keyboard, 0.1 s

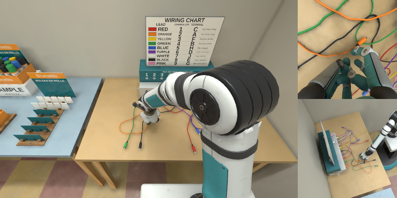R 16 677 492, 8 96 28, 100 -9 3, 26, tips 0 24 107, 27 -9 147, 16 23 146, 5 -10 126, 23 9 79. Base. Head 0 45. Camera 1557, 0 71 71, 100 0 0

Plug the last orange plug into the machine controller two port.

> d6 r1 w8 q1 z8
